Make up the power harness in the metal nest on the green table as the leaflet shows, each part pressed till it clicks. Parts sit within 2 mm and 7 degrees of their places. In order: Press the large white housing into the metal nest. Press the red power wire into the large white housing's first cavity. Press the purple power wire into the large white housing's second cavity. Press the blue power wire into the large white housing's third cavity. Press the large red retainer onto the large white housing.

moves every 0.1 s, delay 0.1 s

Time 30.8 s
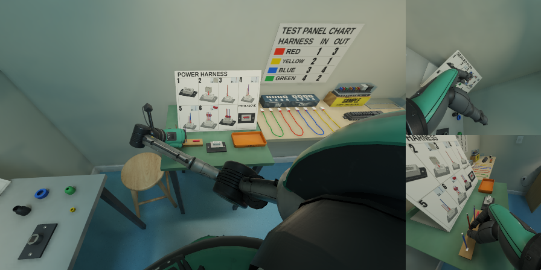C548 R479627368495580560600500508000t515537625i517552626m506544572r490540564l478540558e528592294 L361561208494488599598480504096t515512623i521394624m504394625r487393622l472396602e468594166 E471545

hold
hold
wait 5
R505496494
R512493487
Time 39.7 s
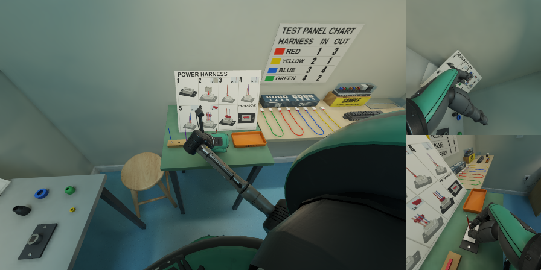C548 R523628363492578562600504508000t512537625i516554626m506544571r490540563l479540557e560604273 L361561208494488599598480504096t515512623i521394624m504394625r487393622l472396602e468594166 E471545

Rt501495500i499506500
Rt501496500m500500502r500500502l500500502
Rt501498499
Rt501500499m500500502r500500502
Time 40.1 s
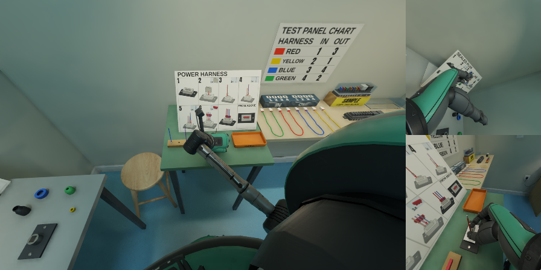C548 R523628363492578562600504508004t514532625i516560626m506544572r490540564l479539558e560604273 L361561208494488599598480504096t515512623i521394624m504394625r487393622l472396602e468594166 E471545

Rl500500501
Rr500500501
Rm500500501
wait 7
R499501500499500499500
R499502501498500497500
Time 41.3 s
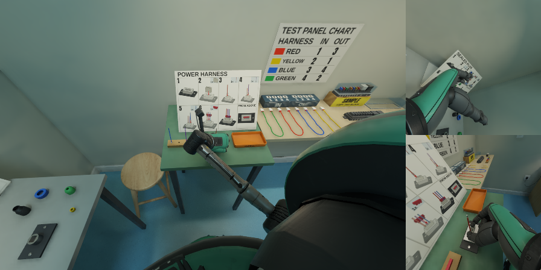C548 R523628363492578562600504508004t514533624i515560626m507544574r490540566l479539559e560604273 L361561208494488599598480504096t515512623i521394624m504394625r487393622l472396602e467594166 E471545

R498502501497500497500
R499502501497500497500
R499501500
hold
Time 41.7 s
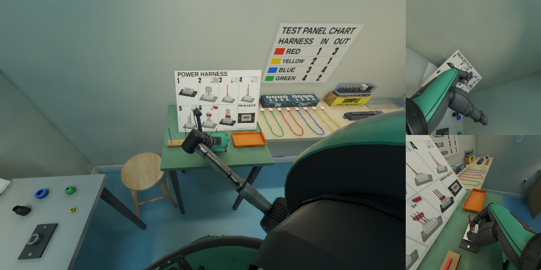C548 R522629363495580559600500508004t514533624i515560626m507544574r490540566l479539559e559604274 L361561208494488599598480504096t515512623i521394624m504394625r487393622l472396602e468594166 E471545

hold
hold
Rt501505500i501494500
hold
Ri501493499
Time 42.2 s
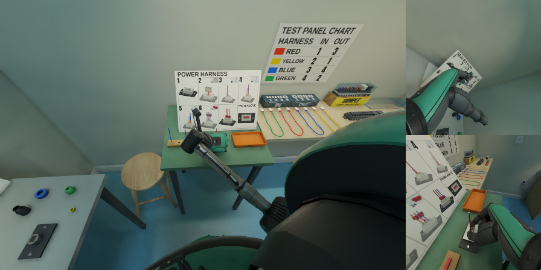C548 R522629363495580559600500508000t515536624i516556626m507544574r490540566l479539559e559604274 L361561208494488599598480504096t515512623i521394624m504394625r487393622l472396602e468594166 E471545

Rt500504500i501494499
Rt500504500
Rt500501500i500499500
Rt500501499i500498499m500500499r500500499
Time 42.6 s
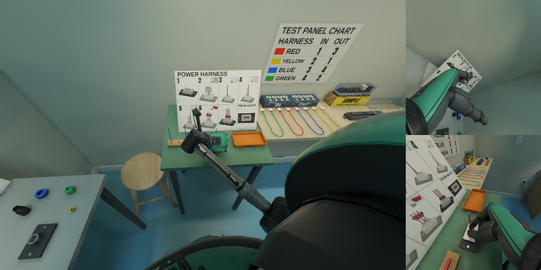C548 R522629363495580559600500508000t515538624i516553626m507544574r490540565l479539559e559604274 L361561208494488599598480504096t515512623i521394624m504394625r487393622l472396602e468594166 E471545

Rm500500498l500500499
Rr500500498
Rm500500498l500500499
hold
hold
Rl501500499
hold
R499500500
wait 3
Rt501505499i501494498m500500499r500501499
R500502500t501509497i501490496m500500497r500500497l500500498
R499504500i502490496r500500497
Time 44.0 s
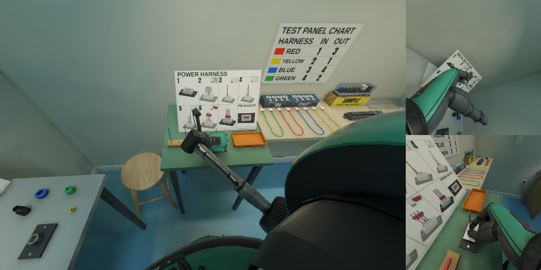C548 R522629363495580559600500508000t515539624i516553625m507544570r490541563l479539557e558604274 L361561208494488599598480504096t515512623i521394624m504394625r487393622l472396602e467594166 E471545

R499505500i502490496m500500497r500500497l500500498
R499505500m500500497r500500497l500501498
Rm500500497l501501498
R499504500m500500497r500501497l500501498
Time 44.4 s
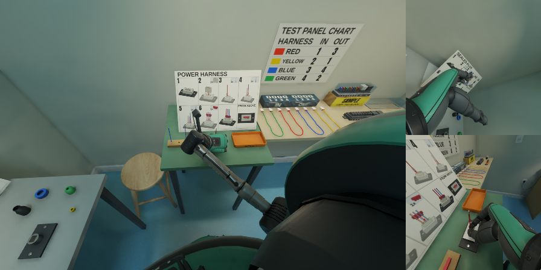C548 R522630364495580560600500508000t516540623i517553625m507544566r490540559l479540554e558604274 L361561208494488599598480504096t515512623i521394624m504394625r487393622l472396602e467594167 E471545

hold
R499502500m500501497l500501498
R500501500r499501499
R499500500
R499499500
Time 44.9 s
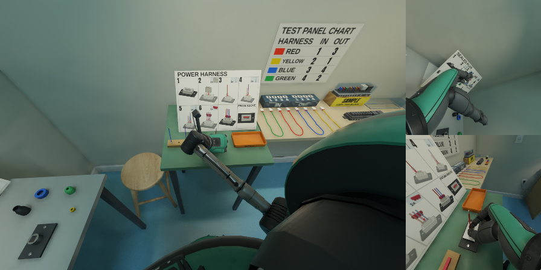C548 R522630363495580560600500508000t516540623i517553625m507545563r490542557l479541551e558604274 L361561208494488599598480504096t515512623i521394624m504394625r487393622l472396602e467594166 E471545

Rr500501499e503499503
hold
hold
hold
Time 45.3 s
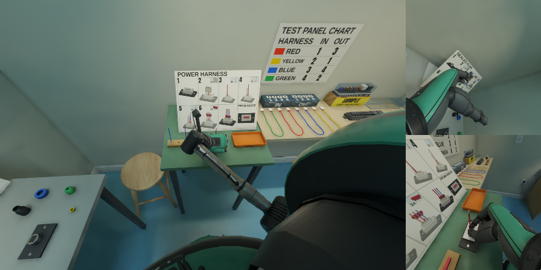C548 R522630363495580559600500508000t515540623i517553625m507545563r490543556l478542551e559604275 L361561208494488599598480504096t515512623i521394624m504394625r487393622l472396602e467594166 E471545

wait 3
R499499501t501504499i501492498
R499498501t501503499i501494498m500500501r500500501
R500497500t500501500i500494498m500499502r500500502l500500501
R500495500i500495498m500499503l500499502
R500495500t501500500m500499503r500499503l500499503
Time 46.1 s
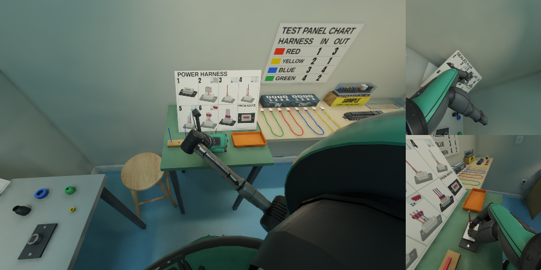C548 R522629363495580559600500508000t515539624i516554626m507545564r490542557l478541552e559604275 L361561208494488599598480504096t515512623i521394624m504394625r487393622l472396602e467594166 E471545

R499496500i501496499m500500503r500499503l501499503
R499497500m500500503
Rm500500503r500499502l501499502
hold
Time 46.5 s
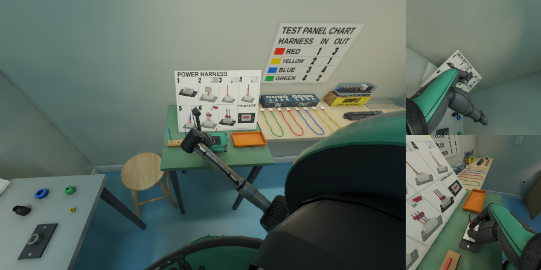C548 R522628363495580559600500508000t516539624i517554626m507544568r490541561l479540555e559604275 L361561208494488599598480504096t515512623i521394624m504394625r487393622l472396602e467594166 E471545

Rr500500501
Ri500496499m500500501r500500501l500500501
Rt499500500
hold
Rt500501500i501497499m500500501
hold
Rr500500501
hold
Rt500498500i500499499m500500501r500500501l500500501
Rt500494500i499505499m500500502r500500502l500500502
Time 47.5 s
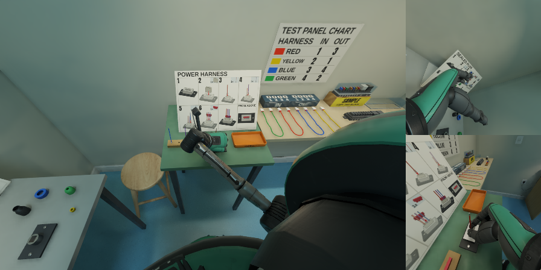C548 R522628363495580559600500508000t515539624i517555626m507544571r490541563l479539557e559604275 L361561208494488599598480504096t515512623i521394624m504394625r487393622l472396602e467594166 E471545

Rt500492500i499508499m500500503
Ri499508500r500500502l500500502
Ri499505500
hold
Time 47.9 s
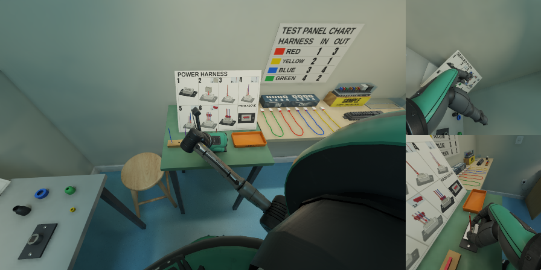C548 R522628363495580559600500508008t515531624i515563625m507544574r490541566l478539560e559604275 L361561208494488599598480504096t515512623i521394624m504394625r487393622l472396602e468594166 E471545

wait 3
R501499496
R501498491500499500500t500499500i500501500
R500498485500497500500
R498498482500495500500
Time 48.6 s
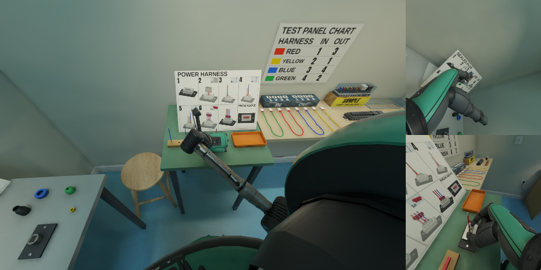C548 R522628361495580559600500509008t515530624i515564625m507544574r490541566l478539560e561604273 L361561208494488599598480504096t515512623i521394624m504394625r487393622l472396602e468594166 E471545

R495499483500489500500
R492500487500484500500
R490500490500482500500
R488500492500481500500
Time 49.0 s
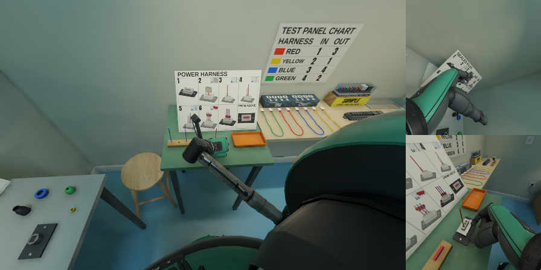C548 R519627355485580558597500525009t515530624i515564625m507544574r490541566l478539560e568604268 L361561208494488599598480504096t515512623i521394624m504394625r487393622l472396602e468594166 E471545

R487501494500480500500e525494499
R487501495500480500500
R487501496500480500500
R487501498500480500500
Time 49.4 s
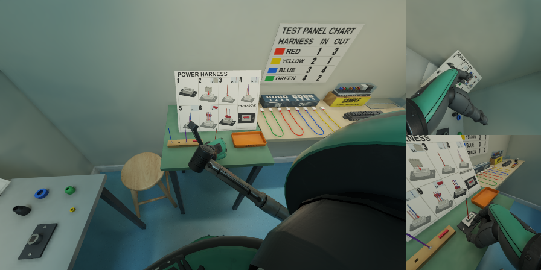C548 R513628352470580551586500551009t515530624i515564625m507544574r490541566l478539560e577601268 L361561208494488599598480504096t515512623i521394624m504394625r487393622l472396602e467594166 E471545

R486501500500480500500
R485501500500480500500
R485501502500480501500e519489511
R486501503500480501500
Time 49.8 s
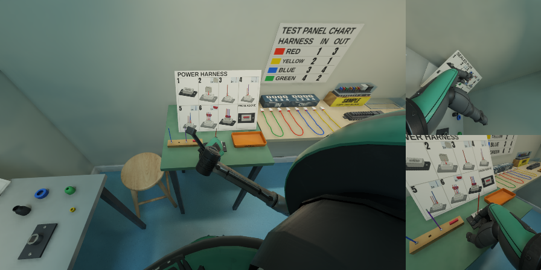C548 R507628351457580541568499573009t515530624i515564625m507544574r490541566l478539560e584598271 L361561208494488599598480504096t515512623i521394624m504394625r487393622l472396602e467594166 E471545

R487501505500480500500
R486502507500480500500
R487502509500480500500
R488502511500480500500
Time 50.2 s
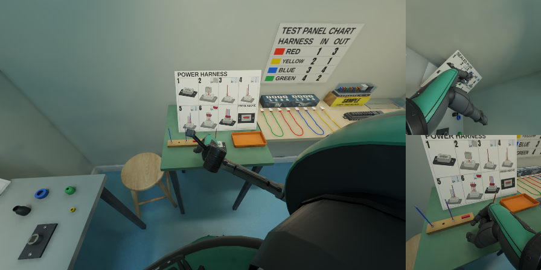C548 R500629353447580528545499589009t515530624i515564625m507544574r490541566l478539560e590593277 L361561208494488599598480504096t515512623i521394624m504394625r487393622l472396602e467594166 E471545

R489502513500480500500e512484525
R490503514500480500500
R492503516500480500500
R493502517500480500500
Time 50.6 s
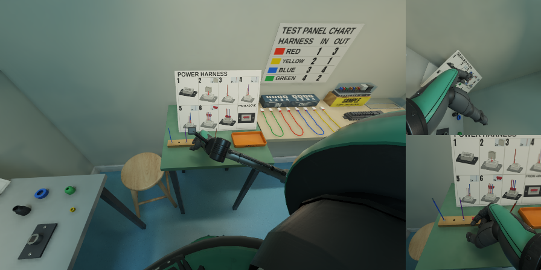C548 R495630357442581512518499598009t515530624i515564625m507544574r490541566l478539560e594587287 L361561208494488599598480504096t515512623i521394624m504394625r487393622l472396602e467594166 E471545

R495502518500481500500
R496502519499484500500
R496502520500490500500
R494501519500495501500
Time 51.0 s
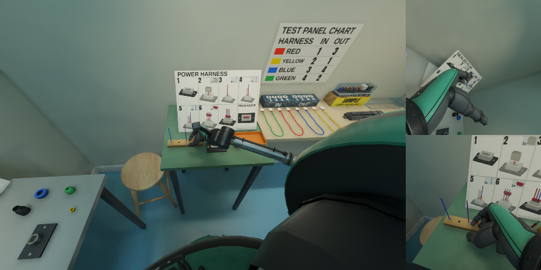C548 R493631364441581497494499600009t515530624i515564625m507544574r490541566l478539560e594580296 L361561208494488599598480504096t515512623i521394624m504394625r487393622l472396602e467594166 E471545

R494502514
R494501509500499500500
R496501504
hold
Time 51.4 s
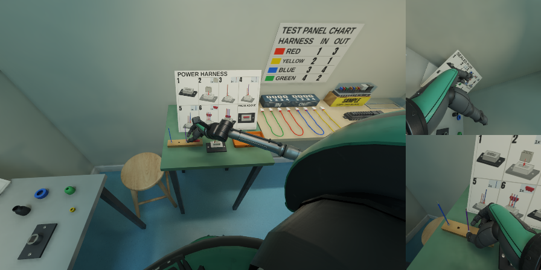C548 R490632369441581495491499600009t515530624i515564625m507544574r490541566l478539560e591581299 L361561208494488599598480504096t515512623i521394624m504394625r487393622l472396602e468594166 E471545

hold
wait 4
R499499501
R497498501500501500500
R496498502
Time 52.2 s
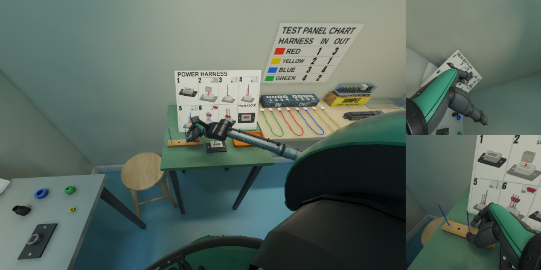C548 R490632369441581496491499600009t515530624i515564625m507544574r490541566l478539560e590581299 L361561208494488599598480504096t515512623i521394624m504394625r487393622l472396602e467594166 E471545

R496498502500501500500
R497499501
hold
hold
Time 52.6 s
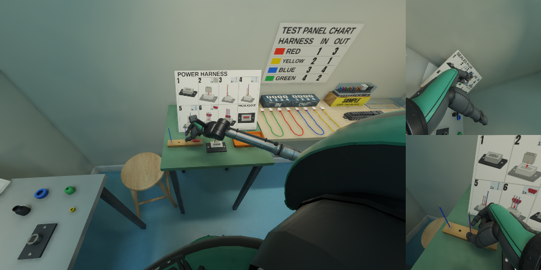C548 R489631370441581496492499600009t515530624i515564625m507544574r490541566l478539560e589582299 L361561208494488599598480504096t515512623i521394624m504394625r487393622l472396602e468594166 E471545

hold
Rt500504500i500496500
hold
Ri500496500
Rt500503500i501496500
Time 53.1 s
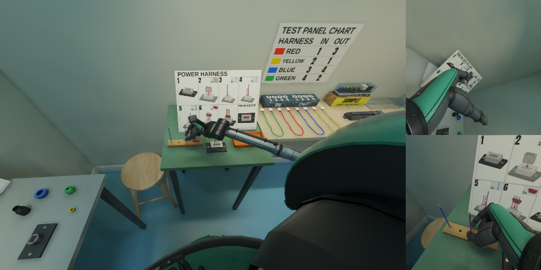C548 R489631370441581496492499600004t515533624i516560625m507544574r490541566l478539560e589582299 L361561208494488599598480504096t515512623i521394624m504394625r487393622l472396602e467594166 E471545

Rt500503500i501496500
Ri501496500
Rt500503500i500496500
Rt500503500i500496500
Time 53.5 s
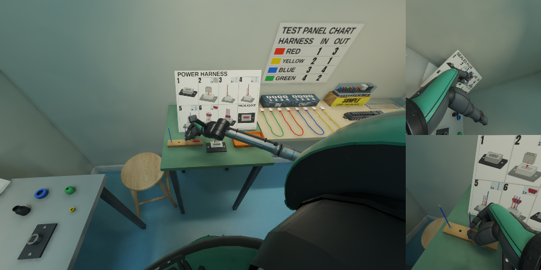C548 R489631370441581496492499600000t515537624i516555625m507544574r490541566l478539560e589582299 L361561208494488599598480504096t515512623i521394624m504394625r487393622l472396602e467594166 E471545

Rt500503500i500496500
Rt500503500i501496500
R500498500t500501500i500498499m500500499l501500499
R500496500r500500499
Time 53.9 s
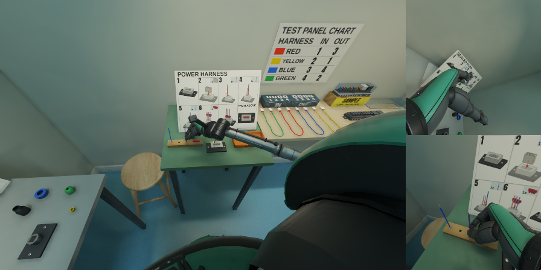C548 R489631370441581496492499600000t515538625i517553626m507544574r490541566l479539559e589582300 L361561208494488599598480504096t515512623i521394624m504394625r487393622l472396602e467594166 E471545

R500492500t500501499i500499499m500500498r500500498l500500498
R500489500
R500488500i500502500l500500499e504493505
R500490500e503493504
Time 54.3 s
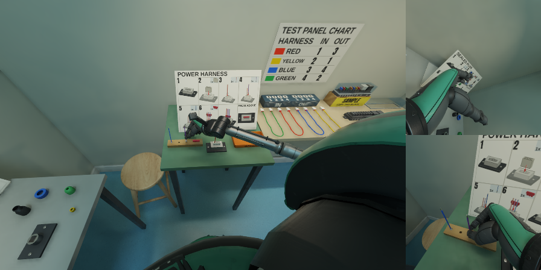C548 R489627370441581496492499600000t515536624i517550625m507544572r490541564l478539558e590580300 L361561208494488599598480504096t515512623i521394624m504394625r487393622l472396602e467594166 E471545

R500494500
R500497500
hold
hold
hold
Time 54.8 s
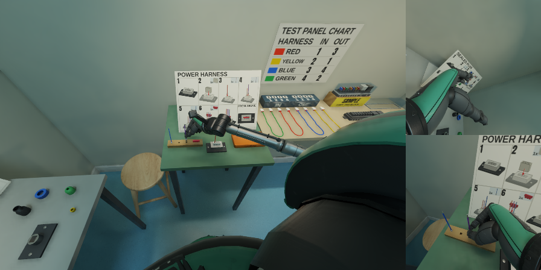C548 R489626370441581496492499600000t515536624i517550625m507544572r490541564l479539558e591579301 L361561208494488599598480504096t515512623i521394624m504394625r487393622l472396602e468594166 E471545

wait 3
R502498490499500500500
R506496479
R515493467498500500500
R524491461498500500500
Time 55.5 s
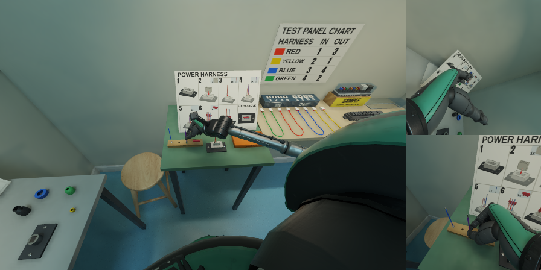C548 R492624362441581495492500600000t515536624i517550625m507544572r490541564l479539558e596577298 L361561208494488599598480504096t515512623i521394624m504394625r487393622l472396602e468594166 E471545

R536490464498500501500
R543491472498500501500
R539494485498499500500
R530497494498499500500e520455503
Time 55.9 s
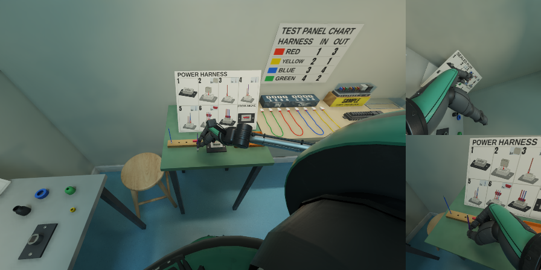C548 R507621351440580493492502600000t515536624i517550625m507544572r490541564l479539558e611561293 L361561208494488599598480504096t515512623i521394624m504394625r487393622l472396602e467594167 E471545

R525498500e513456508
R527498502499501500500e508448513
R523498501499500500500e498438523
R520498502e489436529
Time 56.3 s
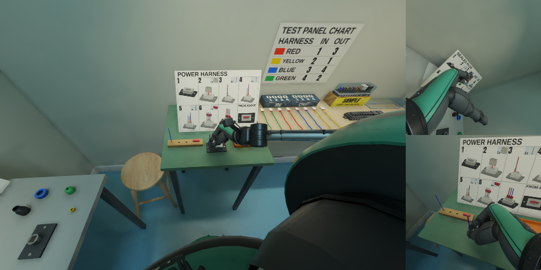C548 R517620351440580492492504600000t515536624i517551625m507544572r490541564l479539558e615541298 L361561208494488599598480504096t515512623i521394624m504394625r487393622l472396602e467594166 E471545

R521498506e488449518
R524499507499500500500
R524498510
R521500520499500500500
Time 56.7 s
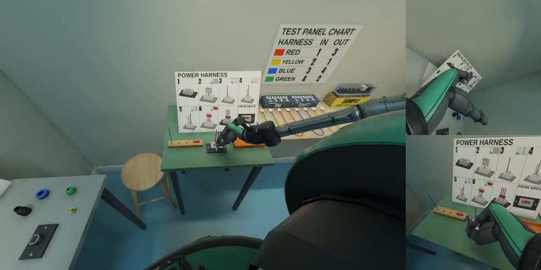C548 R526621353440580491492505600000t515536624i517550625m507544572r490541564l479539558e612526302 L361562208494488599598480504096t515512623i521394624m504394625r487393622l472396602e468594167 E471545

R515501530
R504503528
R494503521e496513508
R490503513e496513507 Le499502499
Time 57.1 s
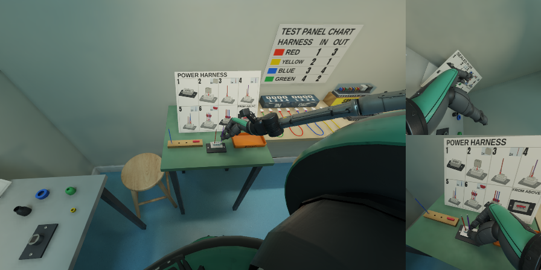C548 R528621364441580490491506599000t515536624i517550625m507544572r490541564l479539558e610528304 L361561208494488599598480504096t515512623i521394624m504394625r487393622l472396602e467594166 E471545

R490502507
R493500502
hold
R499500500
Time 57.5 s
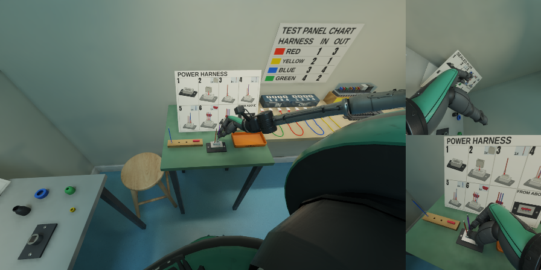C548 R525621365441580491491505599000t515536624i517550625m507544572r490541564l479539558e609530306 L361561208494488599598480504096t515512623i521394624m504394625r487393622l472396602e467594166 E471545

hold
hold
hold
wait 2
R500500500500500501500
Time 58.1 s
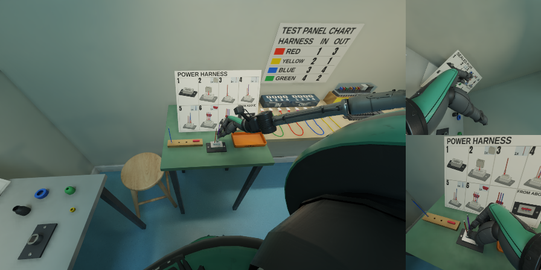C548 R525621365441580491492505600000t515536624i517550625m507544572r490541564l479539558e609530306 L361561208494488599598480504096t515512623i521394624m504394625r487393622l472396602e467594166 E471545

R500500501
R500502501500500501500
R499504501500500501500
R500504501
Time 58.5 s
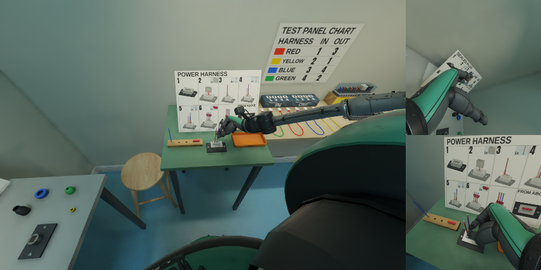C548 R525622366439579491491505599000t515536624i517550625m507544572r490541564l479539558e609532306 L361561208494488599598480504096t515512623i521394624m504394625r487393622l472396602e467594166 E471545

R500504500
R500503499
R500504499
R500503499
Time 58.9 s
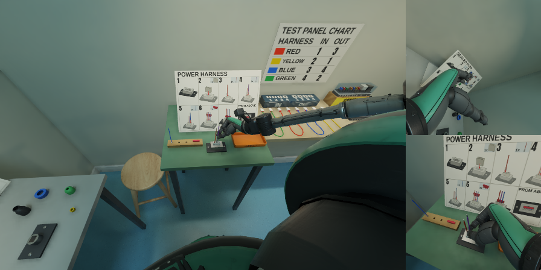C548 R525624366439579491491505600000t515536624i517550625m507544572r490541564l479539558e609533306 L361561208494488599598480504096t515512623i521394624m504394625r487393622l472396602e467594166 E471545

R500504499
R499505500
R499506501
R500505501
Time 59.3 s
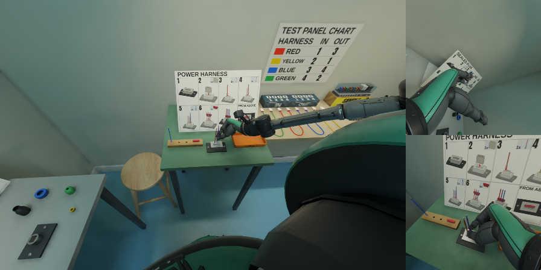C548 R525626366439579491491505599000t515536624i517550625m507544572r490541564l479539558e608534307 L361561208494488599598480504096t515512623i521394624m504394625r487393622l472396602e467594166 E471545

R500504501
hold
hold
hold
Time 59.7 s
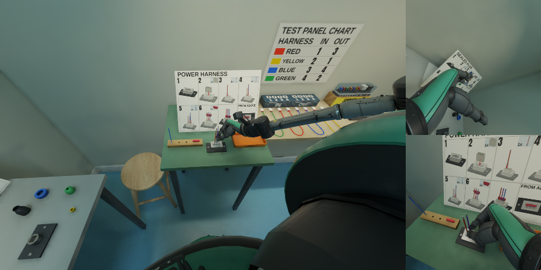C548 R525627366439579491491505600000t515536624i517550625m507544572r490541564l479539558e608534308 L361561208494488599598480504096t515512623i521394624m504394625r487393622l472396602e467594166 E471545

hold
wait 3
R500501500t502508498i500500499m500500499r500500499l500500499
R500503500t502511497i500498498m500500497r500500497l500500498
R499505500t502513496i501496498l501501498
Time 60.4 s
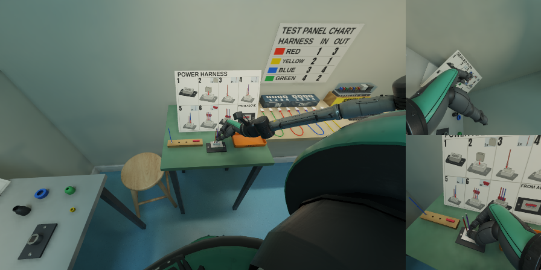C548 R525628366439579491492505600000t516537624i517551625m507544571r490541563l479539557e607533308 L361561208494488599598480504096t515512623i521394624m504394625r487393622l472396602e467594166 E471545

R499506500t501514497i501493498m500500497r500500497l501501498
R499505500t501511498m500500497r500500497l501501498
Rt501512497m500500497l500500498
Rm500500497r500501497l500500498
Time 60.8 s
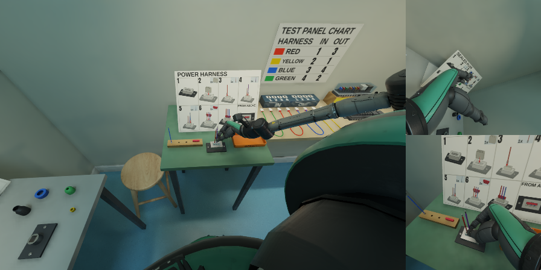C548 R525629366439579491492505600000t515538625i517550625m507544567r490541559l479541554e605533311 L361561208494488599598480504096t515512623i521394624m504394625r487393622l472396602e467594167 E471545

Rt502512496m500500497l500500498
Rl500501498
Rm500501498r499501499 L499501501
L499503501e499504503
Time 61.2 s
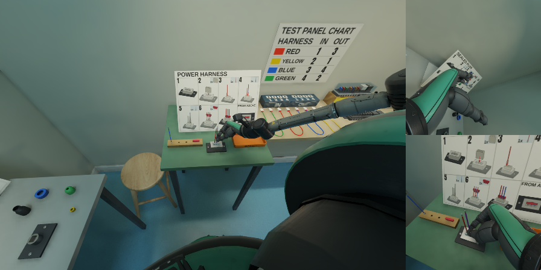C548 R525629366439579491492505600000t515539625i517550625m507544564r490542557l479541551e605533311 L361561208494488599598480504096t515512623i521394624m504394625r487393622l472396602e467594167 E471545

Re499500501 L499505501e499508504
R498501500e500501500 L499507501e499510504
R498500501e501502500 L500509501e499511503
Re501503499 L500510501e499512504
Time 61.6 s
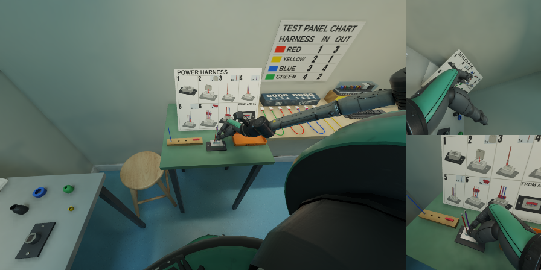C548 R525626365439579491492505600000t515539625i517550625m507545563r490542557l478541551e606530310 L361561207494488599598480504096t515512623i521394624m504394625r487393622l472396602e467594168 E471545

Re501503499 L500512501e499514504
Re501502499 L499512501e498515504
Re500501499 L499514501e498516504
Re499500500 L499514501e499515503
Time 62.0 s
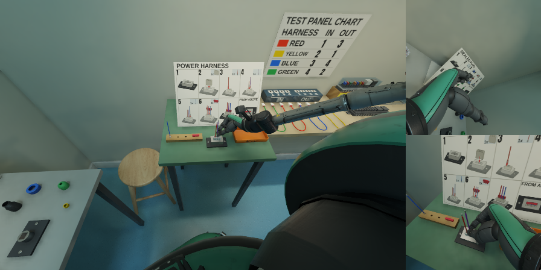C549 R526620364439579491492505600000t515539625i517550625m507545563r490542557l478541551e607525307 L362560206494488599598480504096t515512623i521394624m504394625r487393622l472396602e468595168 E471545

Re499500500 L499515501e499515503
Re499500499 L499514501e499515504
Re499500499 L499514500e499515504
Re498500499 L500513500e499514504
